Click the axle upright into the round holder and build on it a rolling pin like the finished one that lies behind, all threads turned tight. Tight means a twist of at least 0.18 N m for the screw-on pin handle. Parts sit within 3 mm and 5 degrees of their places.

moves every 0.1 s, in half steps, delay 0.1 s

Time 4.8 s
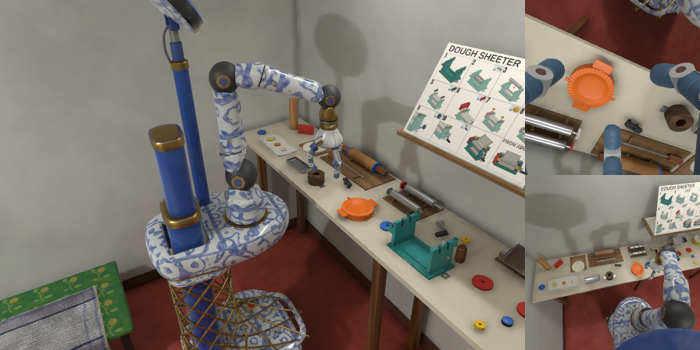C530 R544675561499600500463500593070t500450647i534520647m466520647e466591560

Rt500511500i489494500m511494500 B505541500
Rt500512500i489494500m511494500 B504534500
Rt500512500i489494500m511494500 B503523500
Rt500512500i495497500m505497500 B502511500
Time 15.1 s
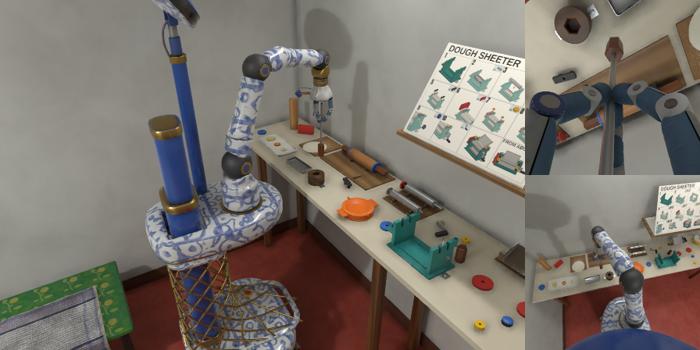C530 R549672644500600501556499583004t500490646i507504646m490506647e486595590

R475516435
R481518451
R487518463
R490516475
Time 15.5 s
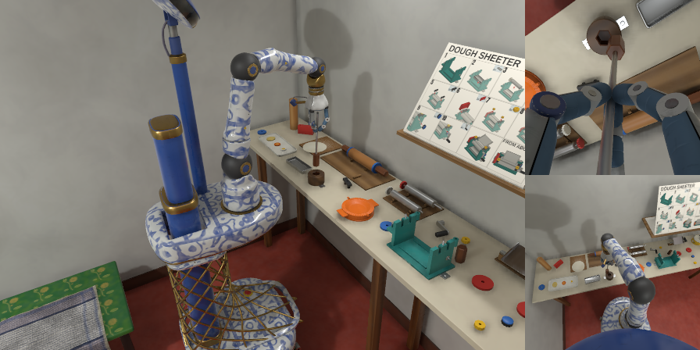C530 R544675631500600500555500584004t500490646i507504645m490506647e480593583

R493512486
R496508494
R499504497
hold
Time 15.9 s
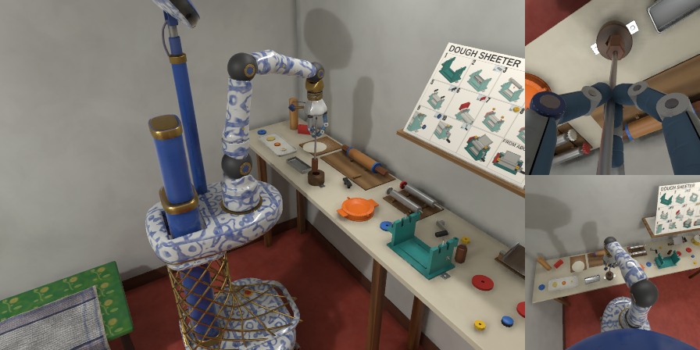C530 R543678628500600500555500584004t500490646i507504645m490506647e479593582

Ri498499499
hold
hold
R502502501500502500500
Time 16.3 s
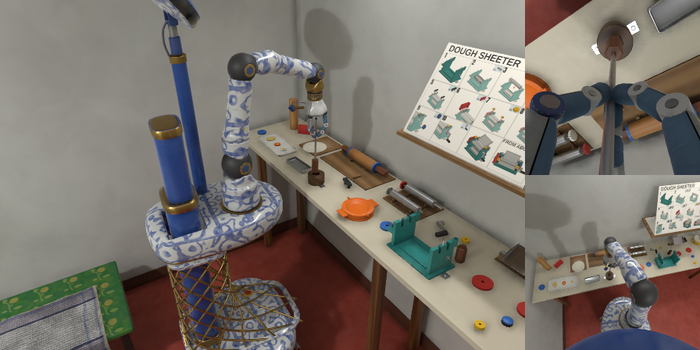C530 R543678628500600500555500584004t500490646i507504645m490506647e479593582

R504506500500504500500
R504508500500506500500
R504506500500506500500
R504506500500504500500
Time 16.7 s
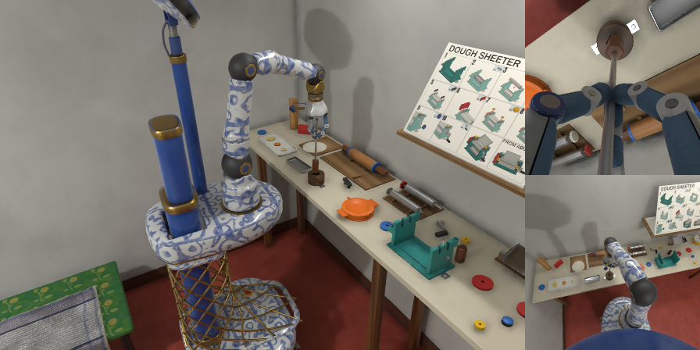C530 R544680628500600500558500582004t500490646i507504645m490506647e480593583

R504508500500504500500
R503508499
R500508500
R500508500
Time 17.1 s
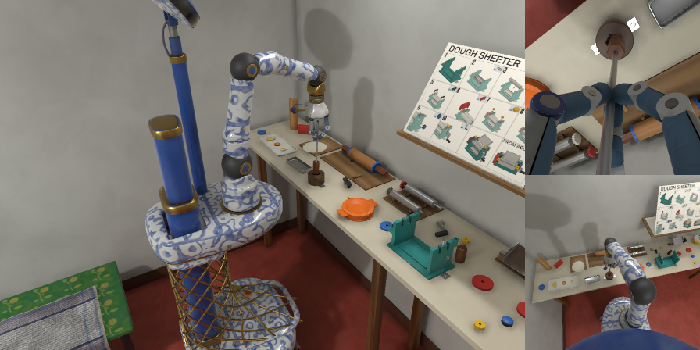C530 R544682628500600500559500581004t500490646i507504645m490506647e481593584

hold
hold
hold
R496518503
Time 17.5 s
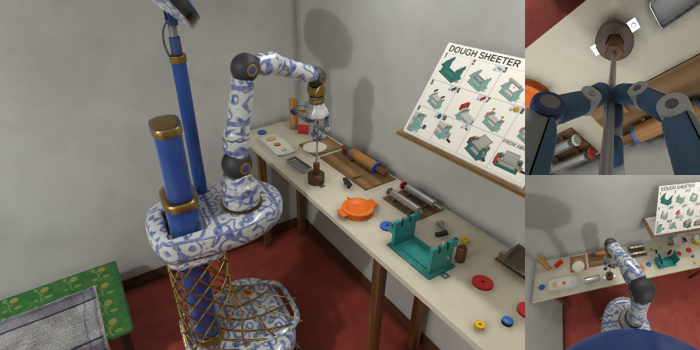C530 R544682628500600500559500581004t500490646i507504645m490506647e481593584

R496538505
R497542507
R497534505
R496526503
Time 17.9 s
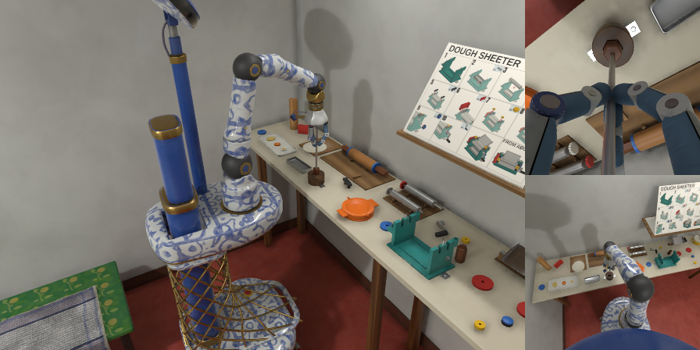C530 R544691629500600500559500581004t500491646i508505646m490505646e483594586

R498524499
R500522500
R500520500i496497498m507498497
R500522500m507501498
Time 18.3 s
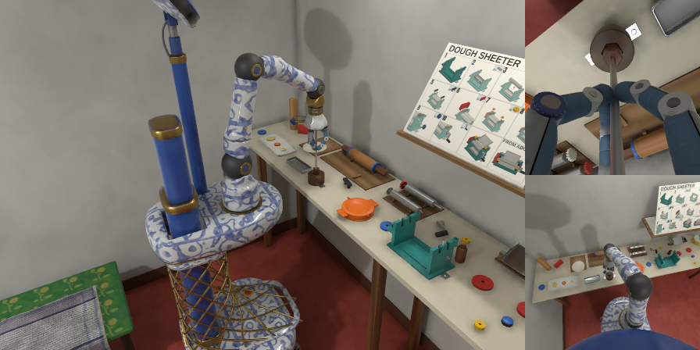C530 R543694629500600500559500581003t500492645i510505646m490502646e484594587

R500528500500500500500t500503499i494497497m506500498
hold
hold
hold
R500530500
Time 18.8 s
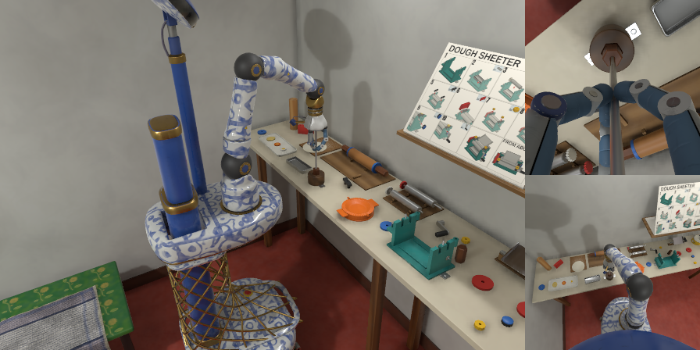C530 R543694629501600500559499580003t500492646i510505646m490502646e484594587

R500532500
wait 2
R499520502
R499508502t500502499i495498498m505501498
R499496502
R500486500
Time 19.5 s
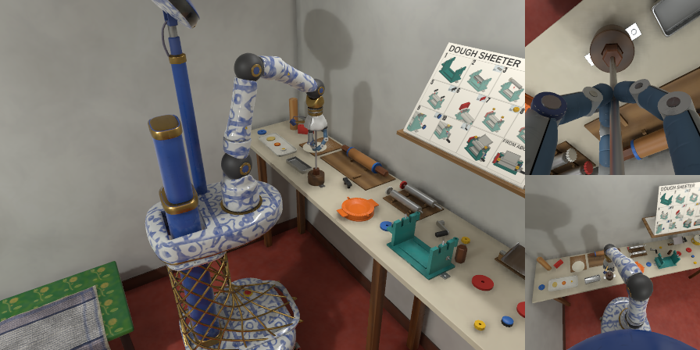C530 R543694629500600500559500580004t500491646i510505646m490502646e484594586

R502486501m505501498
Ri496498498
R499496502m505499498
Rt500502499
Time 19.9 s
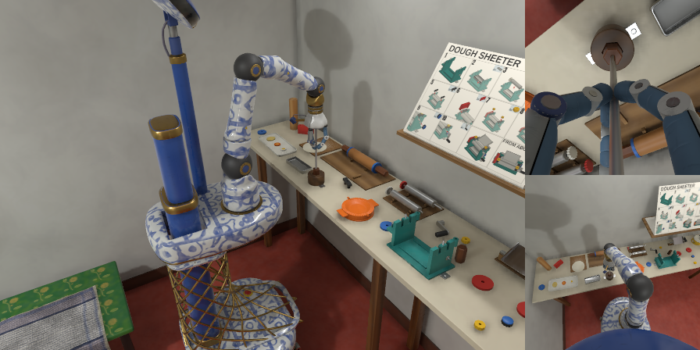C530 R543692629500600500559500581004t500491646i510505647m490503646e484594586

Ri497499499m503499499
R500498500t500501500i499500500m501500500
R500492500t500499500i501500500m500500499
R500466500t500499500i501501500m499501500
R500438500t500498500i502501500
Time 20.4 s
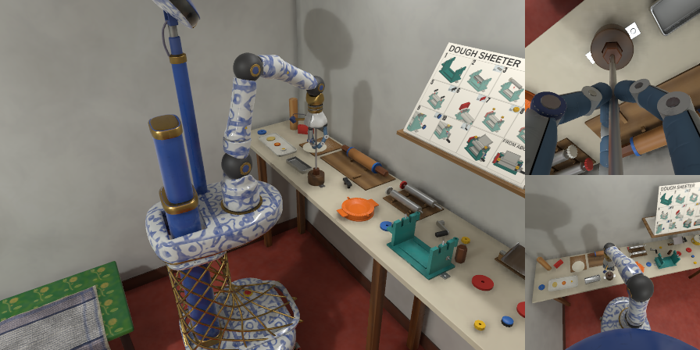C530 R543689629500600500559500581007t500490646i510505647m488504646e482593585

R500414500t500497500i503502500m498501500
R501402498t500494500i505503500m496503500
R506402487t500489500i509506500m491507500
R515410474500500500500t500484500i513508500m487509500
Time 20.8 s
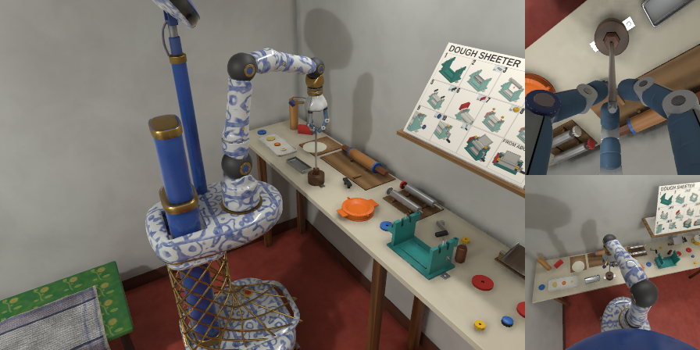C530 R544666628501600500559499581023t500481646i517509647m483508646e478592581

R533438449501500498500t500482500i515509500m485511500
R550472428502500496500t500483500i515509500m485510500
R556506416502502496500i510506500m490507500
R551528416502502496500m495503500
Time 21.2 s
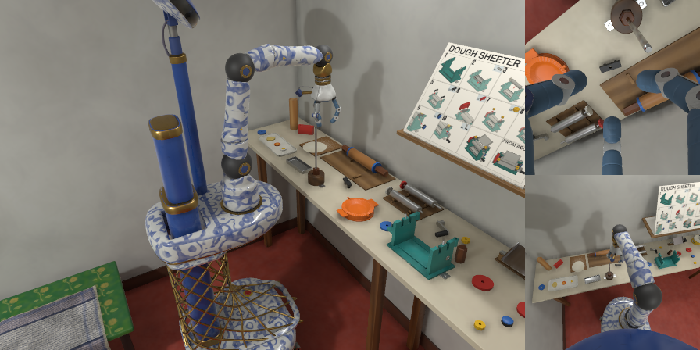C530 R555662612503600502560497580060t500462646i533518647m467519647e478592579

R548544419500502496500
R547550420500502496500
R546554422501500494500
R544554421501500494500
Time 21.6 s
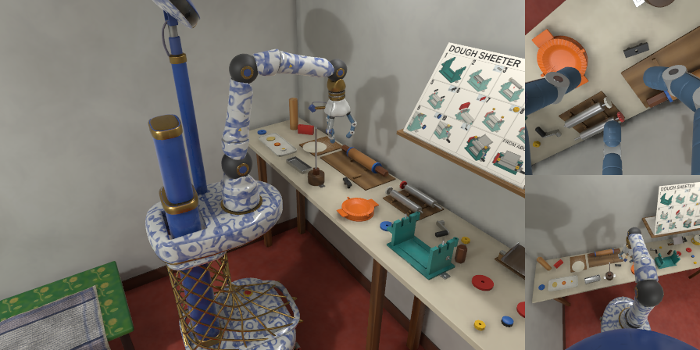C530 R564671597505600503560494580062t500461646i534519647m467519647e482593578

R544552421500502496500
R546554422502502496500
R546554422503502495500
R545554424501500494500
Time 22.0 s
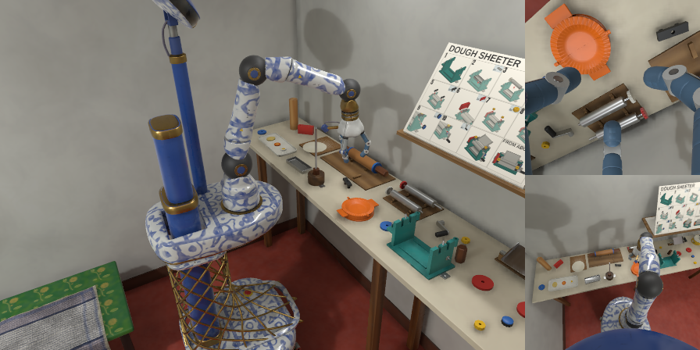C530 R574683580508600505561491579062t500461646i534519647m467519647e491595578

R543554423501500494500e553518501
R545556424501502494500
R545556424501502494500
R543556423
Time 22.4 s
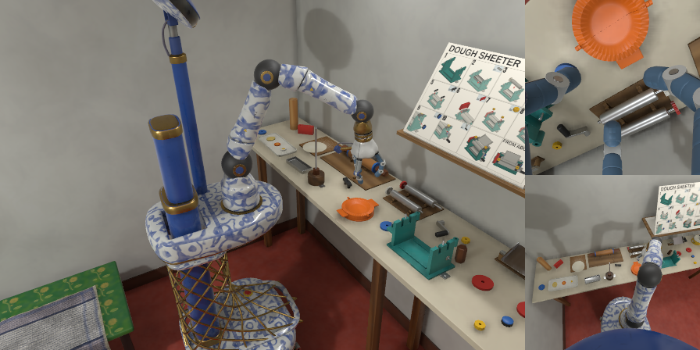C530 R583696563511599506561488579062t500461646i534519647m467519647e504600576

R545556424503500495500
R543558428503502495500
R541560433501502494500
R538564443
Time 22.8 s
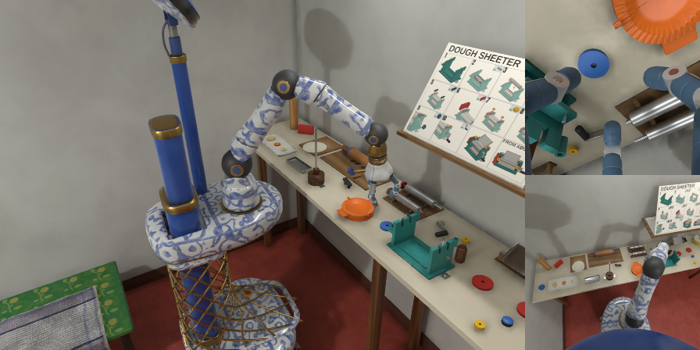C530 R593709547514599507561485578062t500461646i534519647m467519647e517608570

R528562469
R516552494501500498500
R505528503
R501510503
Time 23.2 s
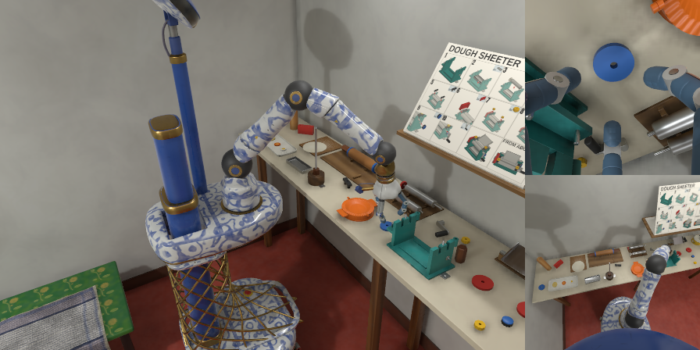C530 R597719542515599508561485578062t500461646i534519647m467519647e524614566

hold
hold
R500498500
hold
hold
